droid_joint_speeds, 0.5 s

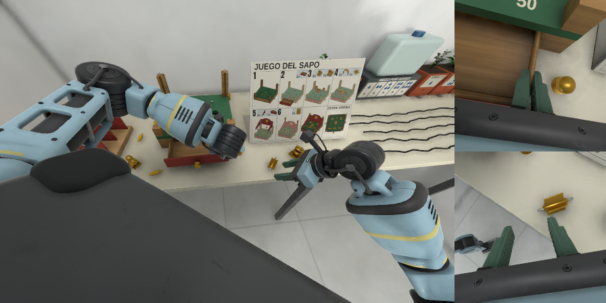R joints 71 21 -48 104 -117 83 -20, 497 -2 71, 10 57 -81, 98 -18 0, 49. L joints 114 38 -109 118 -133 91 121, 510 224 45, 47 34 -81, 57 -82 -1, 4. Torso joints 404. Base. Camera 181 36 502, 55 29 -78, 47 -88 0

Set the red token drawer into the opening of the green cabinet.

[-0.01, 0.00, 0.00, 0.00, 0.00, -0.01, 0.00, 0.55, 0.02, 0.07, -0.02, -0.17, 0.00, -0.16, -0.19, 1.00, 0.003, 0.000, 0.000, 0.000]
